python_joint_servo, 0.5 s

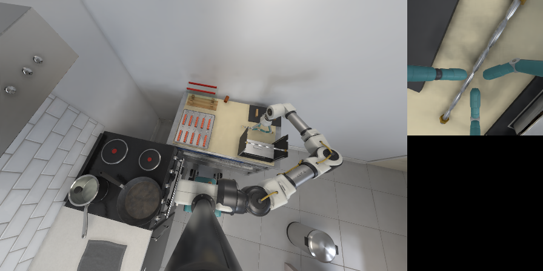R joints 90 61 -107 83 -89 73 27, 546 -370 25, 0 0 -100, -100 8 0, 26, tips 0 -19 168, 17 9 167, -16 10 167. Torso joints 404. Camera 44 -2 1043, 36 6 -93, 14 -99 -1
arm.servo_j([1.576, 1.061, -1.860, 1.448, -1.545, 1.270, 0.469])
arm.gripper.move(0.026)
arm.move_thumb(0.000, -0.019, 0.168)
arm.move_index(0.017, 0.009, 0.167)
arm.move_middle(-0.016, 0.010, 0.167)
torso.move(0.404)

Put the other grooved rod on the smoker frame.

arm.servo_j([1.520, 1.039, -1.869, 1.423, -1.565, 1.213, 0.467])
arm.move_middle(-0.017, 0.010, 0.167)
